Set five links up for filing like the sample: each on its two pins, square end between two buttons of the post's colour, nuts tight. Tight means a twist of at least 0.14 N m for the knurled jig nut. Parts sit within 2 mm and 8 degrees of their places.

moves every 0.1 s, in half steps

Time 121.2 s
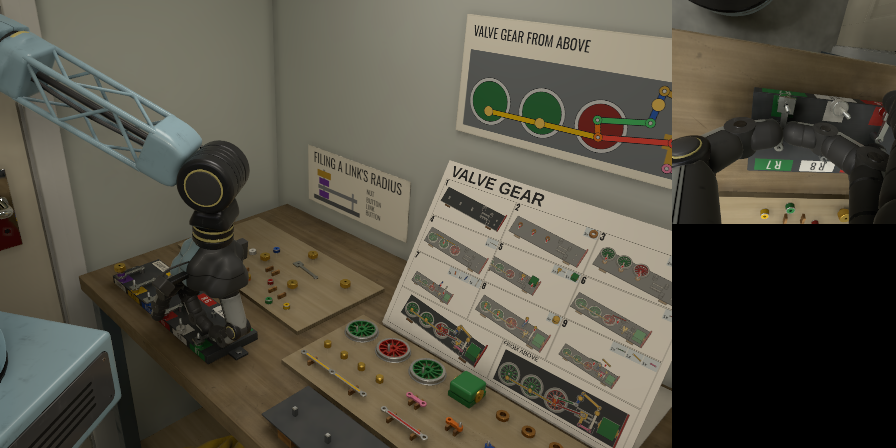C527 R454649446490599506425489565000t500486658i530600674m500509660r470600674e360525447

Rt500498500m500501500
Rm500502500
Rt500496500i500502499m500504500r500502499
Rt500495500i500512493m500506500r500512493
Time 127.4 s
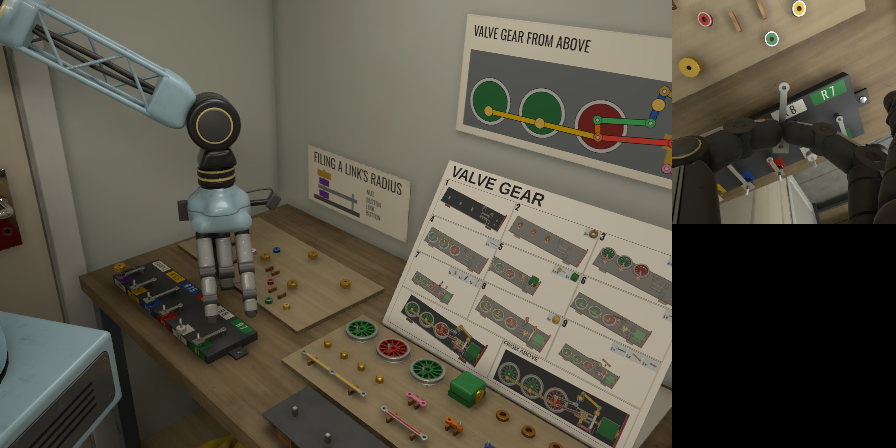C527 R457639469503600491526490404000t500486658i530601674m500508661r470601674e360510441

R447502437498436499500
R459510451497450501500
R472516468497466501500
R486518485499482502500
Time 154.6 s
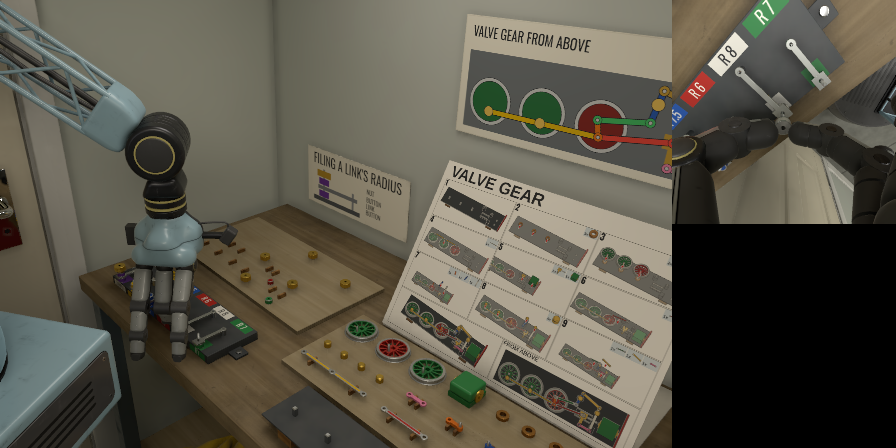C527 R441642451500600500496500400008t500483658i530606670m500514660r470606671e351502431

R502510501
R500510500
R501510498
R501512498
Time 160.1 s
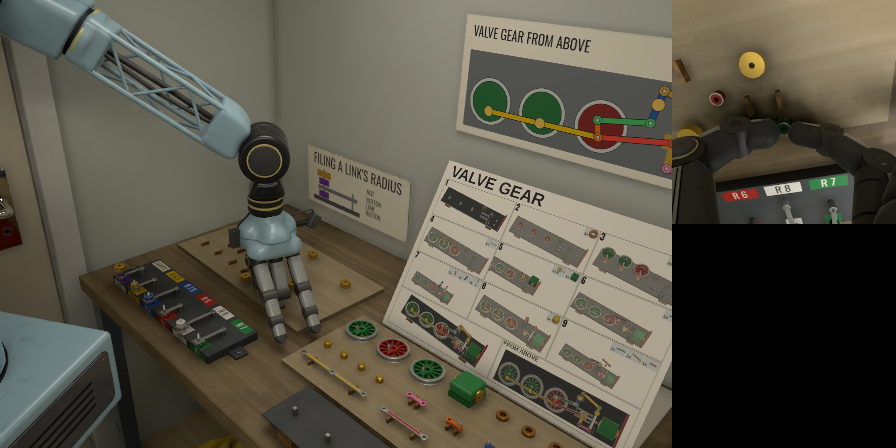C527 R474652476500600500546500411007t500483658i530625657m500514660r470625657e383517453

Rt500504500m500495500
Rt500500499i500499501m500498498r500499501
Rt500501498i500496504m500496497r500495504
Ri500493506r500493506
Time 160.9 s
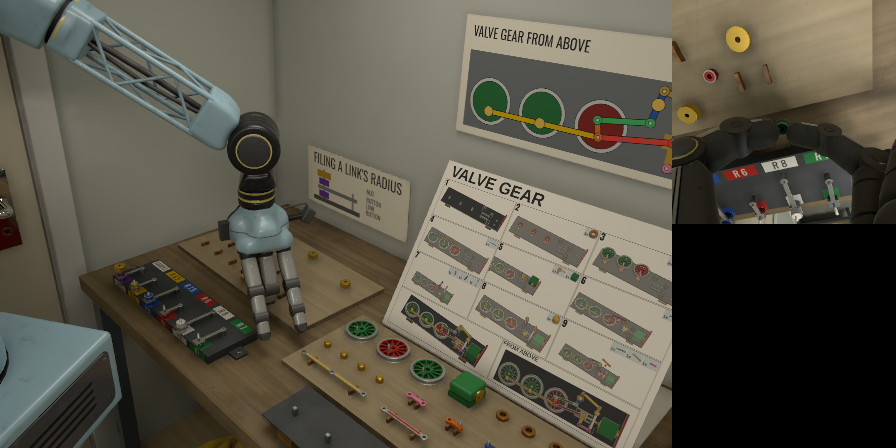C527 R470646470500600501538501407005t500483658i530616665m500512660r470613666e378513450

R439442414498538499500i500498501r500495503
R433458401498542499500r500495503
R434478402498542499500r500495503e438462448
R438494411499538502500i500496503r500496503e445478459
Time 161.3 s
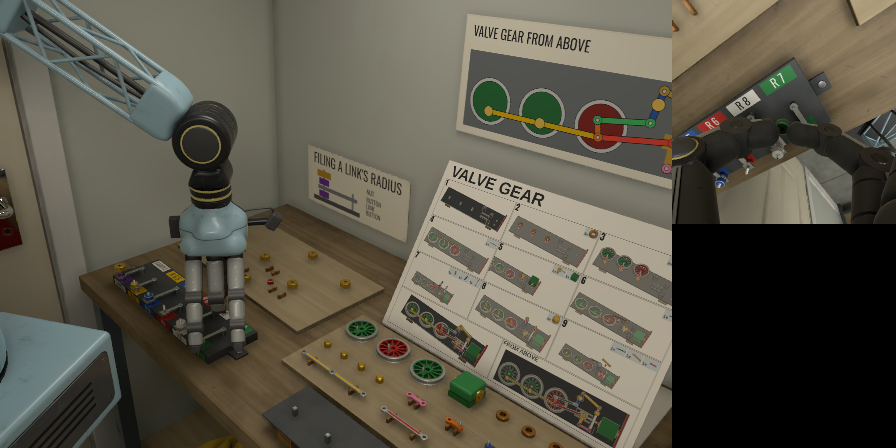C527 R456638450501600501509501400005t500483658i530614666m500512660r470608669e365501438

R452506431499530502500i500494504
R469516454497520501500
R485520478497510501500i500498501m500496499r500499500
R495516493i500498501r500501499
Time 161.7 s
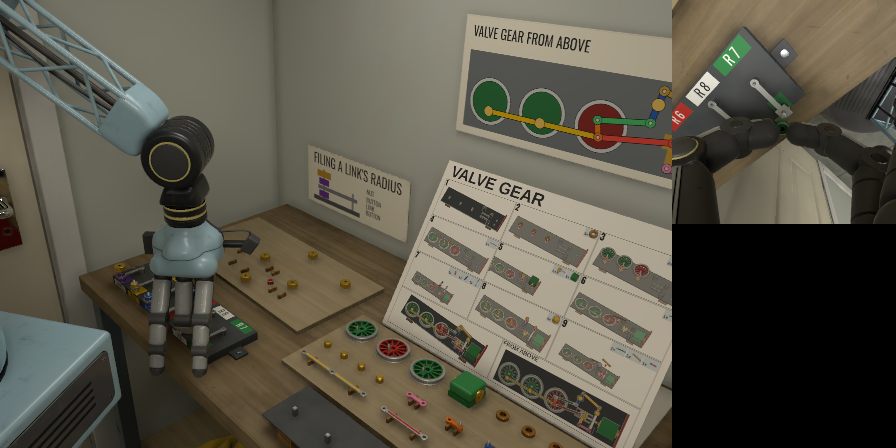C527 R450641441500600501496501400005t500484658i530608670m500512660r470605671e359500435

R499508497i500498501r500500499
hold
R500500500
hold
hold
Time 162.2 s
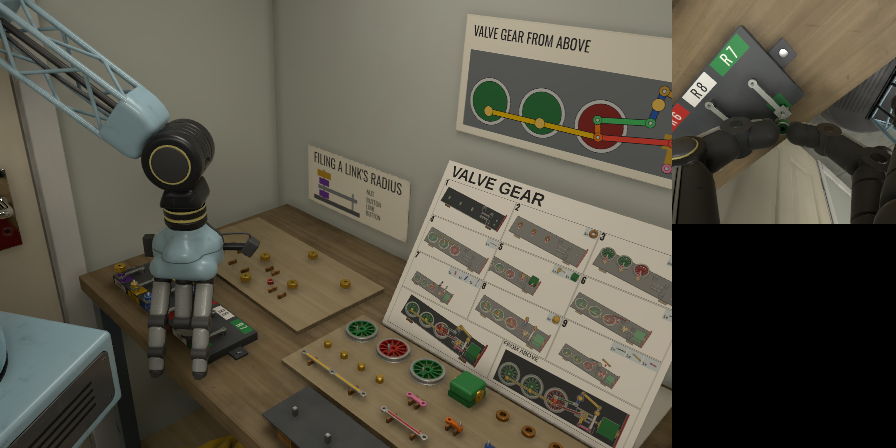C527 R450642441500600500496500400005t500484658i530606670m500512661r470605670e359501435

R500502500
R500508500
R503510499
R503510499
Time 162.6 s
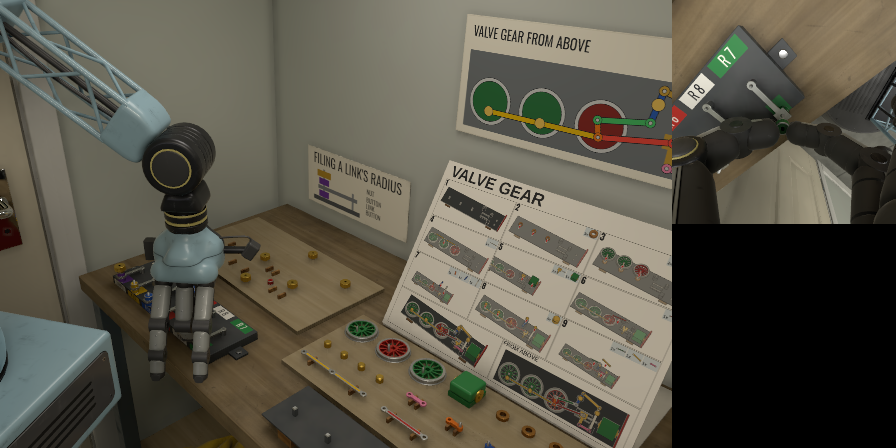C527 R450643441500600500496500400005t500484658i530606670m500512661r470605670e360502436

R500510500
R500512500
R500512500
R500510500
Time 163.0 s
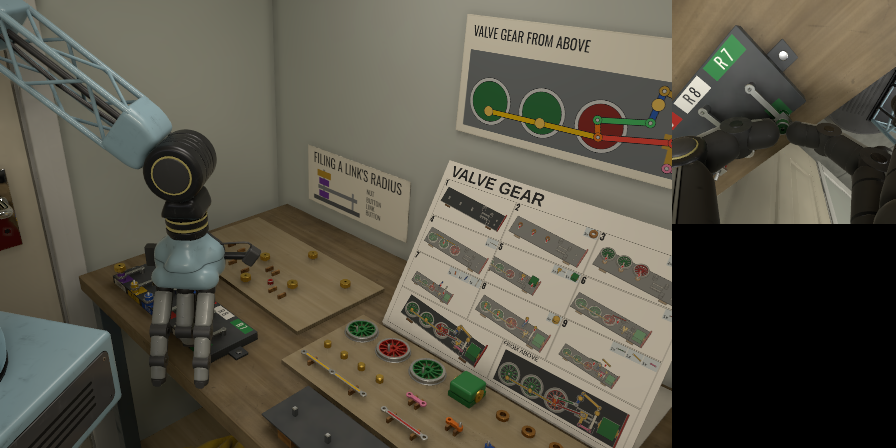C527 R450646441500600500496500400005t500484658i530606670m500512661r470605670e360504438

R500510500
R500510500
R500508500
hold
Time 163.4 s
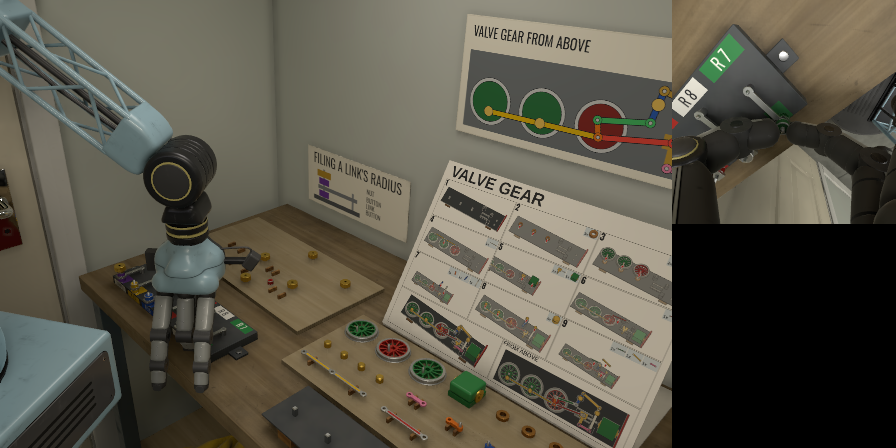C527 R450647441500600500496500400005t500484658i530606670m500512661r470605670e361505439

hold
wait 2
Rt500502499m500498499
Rt500501500m500499500
Rt500499500m500501500
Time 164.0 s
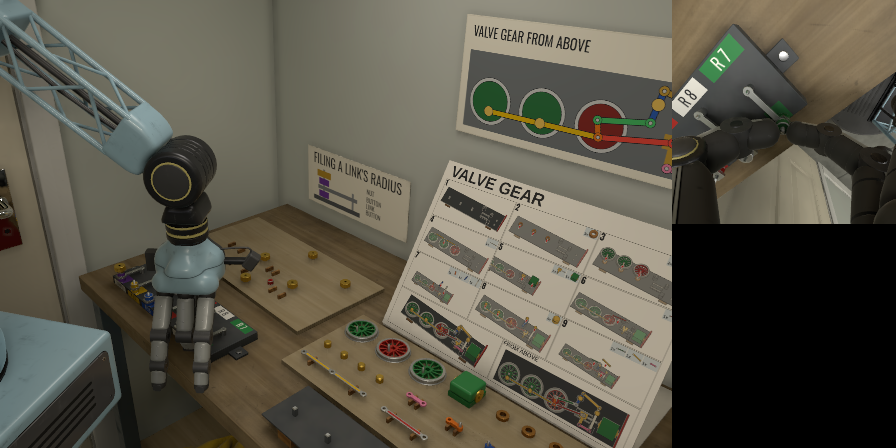C527 R450647441500600500496500400005t500484658i530606670m500512661r470605670e361505439

hold
Rt500498500m500502500
Rt500496500i500508495m500505500r500509495
Rt500493500i500513491m500508500r500514491
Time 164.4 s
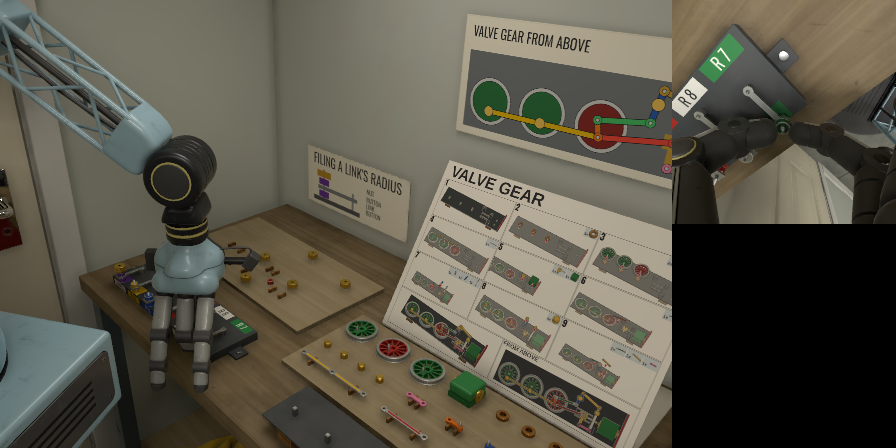C527 R450647441500600500496500400009t500482658i530608670m500515661r470608669e361505439

Rt500491500i500514490m500510499r500514490
Rt500494499i500510492r500510492
Ri500506495r500506495
Rt500499500i500504497r500504497
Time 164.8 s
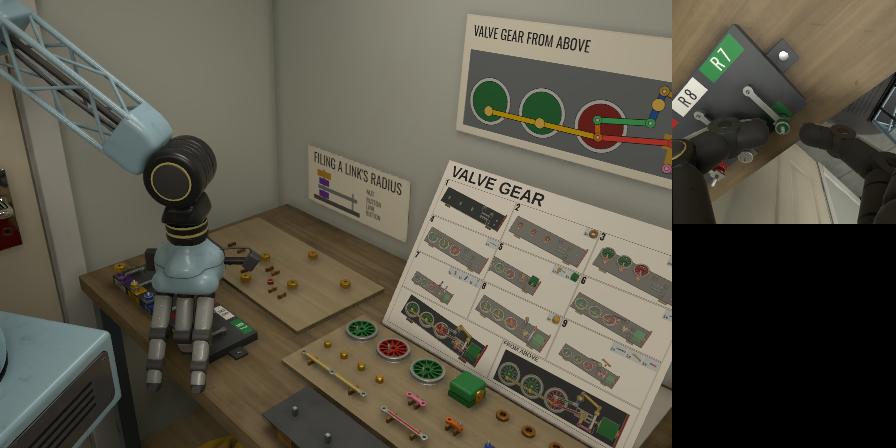C527 R450647441500600500496500400026t500474658i530622659m500524660r470622659e361505439

hold
Rr500501499
Ri500501499
R500494500
R502480501r500503497e492490491
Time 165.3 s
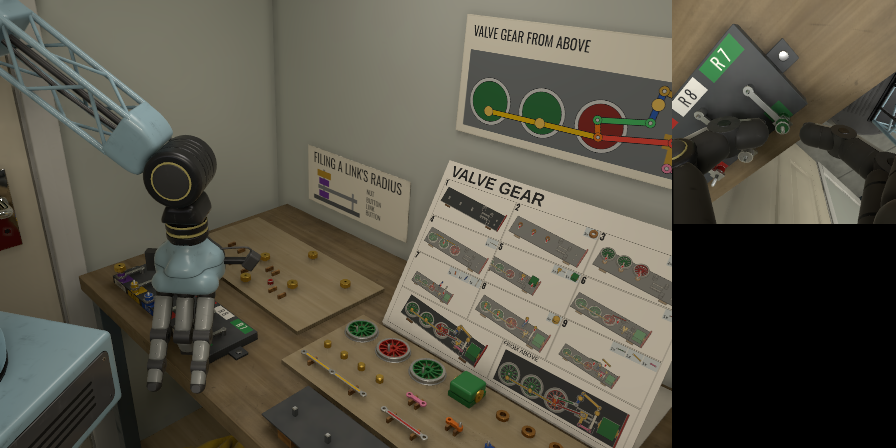C527 R450647441500600500496500400027t500474658i530623659m500524660r470622660e361505438

R505468512500494500500
R507462532500484500500
R513470558500470500500
R518484584500456500500e513504510
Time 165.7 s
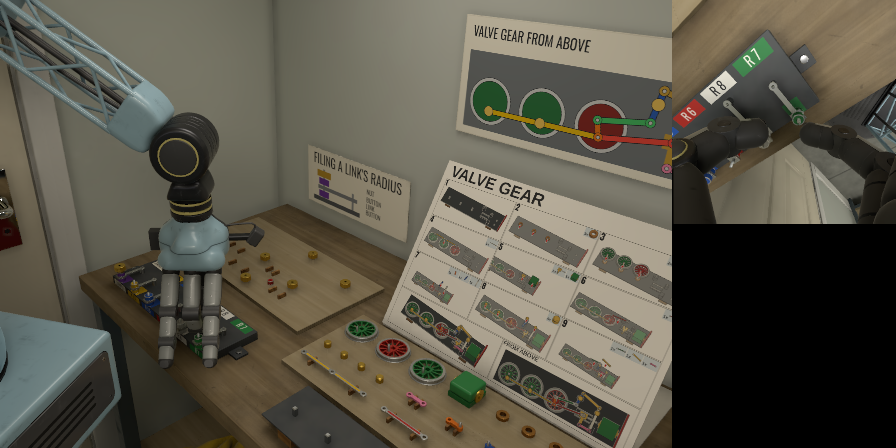C527 R452640448500600500508500400027t500474658i530623659m500524660r470622659e360501436

R523494604500446500500e520518521
R524500614500442500500e526522527
R524500614502442501500e530522529
R524500614502442501500
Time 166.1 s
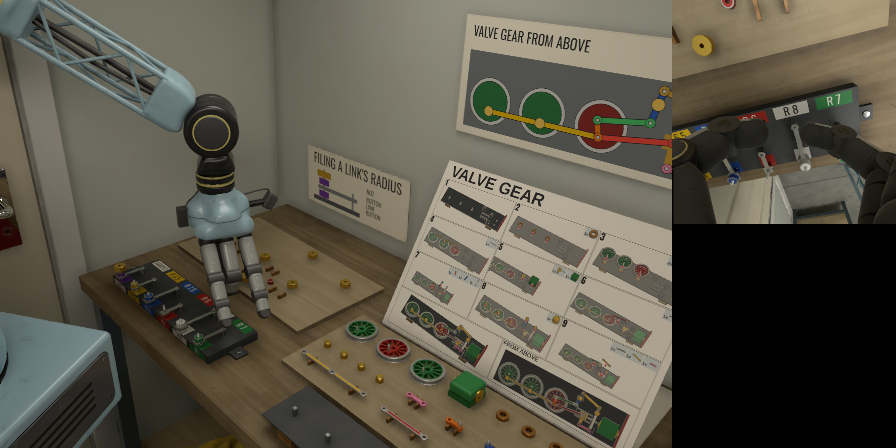C527 R457639471500600499548500412027t500474658i530623659m500524660r470622659e366506442

R524506606502446501500
R521516595503452499500
R517526575503462499500
R510536547503474499500
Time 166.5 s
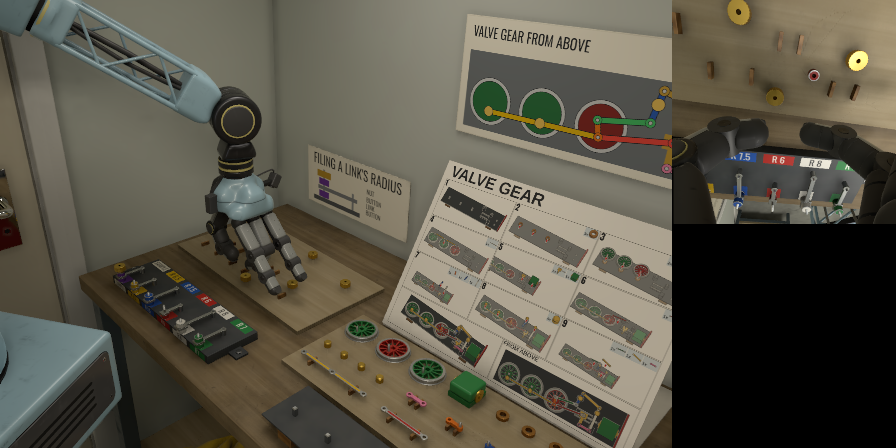C527 R461642491500600499576499435027t500474658i530623659m500524660r470622659e374511448

R505536524502488501500
R502526508502496501500
R500514500e498510503
R500504500
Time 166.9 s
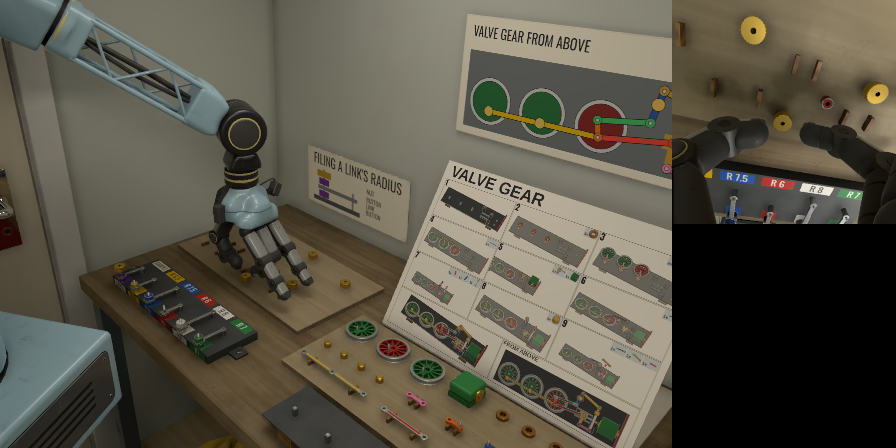C527 R462648494500600499580500440027t500474658i530623659m500524660r470622659e376516451

hold
R500500500
hold
R498504499
R500510500
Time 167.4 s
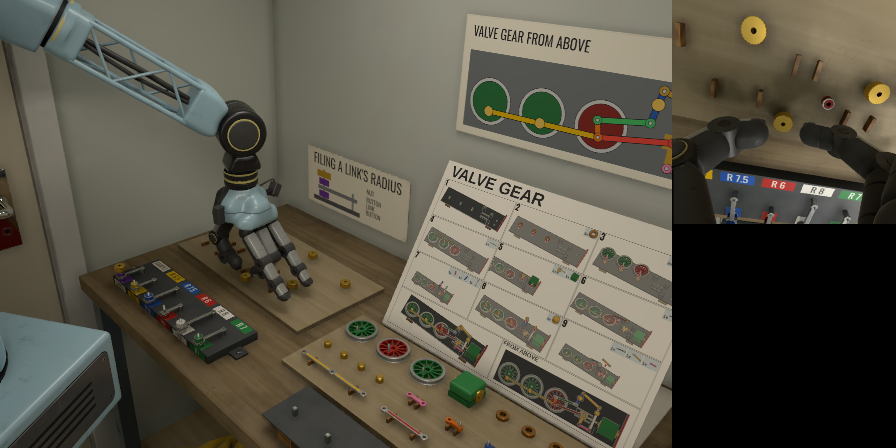C527 R462649494500600500580500439027t500474658i530623659m500524660r470622659e376516451

R501518498
R500520500
R500518500
R500512500
